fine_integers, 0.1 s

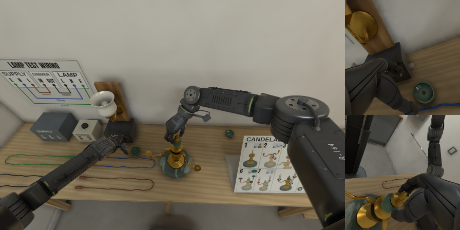R 475 6 1045, 0 -2 -100, -61 79 -2, 36, tips 12 15 104, 20 63 106, 5 64 105, -8 34 56, -18 33 50. L 513 267 881, 8 -30 -95, -96 -27 1, 70, tips 12 2 105, 20 -80 105, 5 -80 106, -8 -34 55, -18 -32 50. Base. Head 3 49. Camera 132 5 1583, 66 3 -75, 5 -100 0
47515,629,104479,10024,-29671,325,3588,1218,1531,10447,2026,6346,10561,476,6412,10488,-820,3366,5564,-1791,3277,4985,51349,26747,88114,23343,-17617,3635,6951,1229,193,10465,2023,-8006,10540,510,-8029,10571,-835,-3389,5523,-1823,-3241,5006,0,0,0,506,8496

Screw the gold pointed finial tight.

47265,503,104555,10005,-29678,360,2978,1218,1931,10447,2026,5846,10561,576,6112,10488,-823,3370,5521,-1754,3297,4899,51368,26755,88101,23338,-17614,3635,6932,1235,186,10467,2021,-8022,10538,507,-8045,10571,-843,-3389,5446,-1786,-3249,4941,-3,2,2,493,8494
